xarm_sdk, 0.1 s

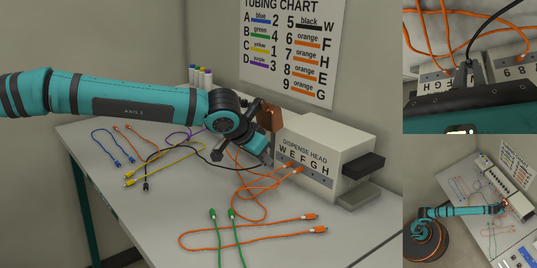R 879 -539 921, 63 -11 -77, 17 99 0, 13. Camera 196 -1045 1384, 61 68 -42, 73 -68 -3
arm.set_servo_cartesian([879.5, -539.1, 921.2, -179.9, 39.6, 170.2])
arm.set_gripper_position(103)

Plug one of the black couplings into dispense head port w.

arm.set_servo_cartesian([884.6, -540.6, 915.2, -179.8, 39.8, 170.4])
arm.set_gripper_position(3)
